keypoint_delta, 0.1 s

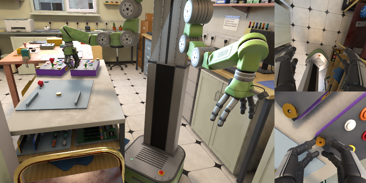R -463 420 1345, 11 99 -8, 57 0 82, 20, tips 19 -17 147, 18 19 147, -18 10 144, -18 -11 144. L 365 355 588, 0 100 0, -93 0 -37, 126, tips 18 74 147, 18 -74 147, -18 -74 147, -18 74 147. Base. Camera 494, 1 41 91, 100 -3 0

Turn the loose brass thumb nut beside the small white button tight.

R500500500509500515490500486t500539473i500448456m500457463r500543463 L500500500500500500500500500 B500500500
